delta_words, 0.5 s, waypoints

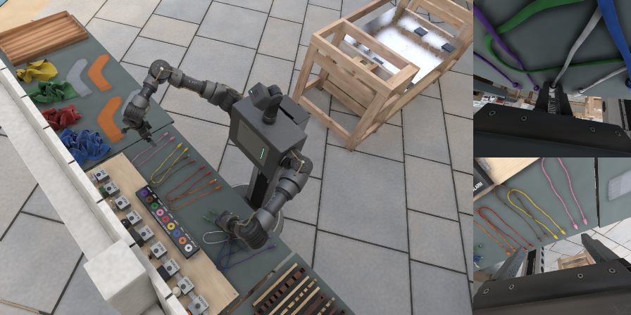R -324 1501 1117, 30 94 17, -49 0 87, 110. L 268 1729 676, 69 71 16, -23 0 97, 12. Base. Camera 1745, 8 83 56, 100 -9 0

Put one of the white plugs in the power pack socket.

R right 0 L left 56 up 180 away 9 tipaway 18 ccw 3 tipleft 17 close 12
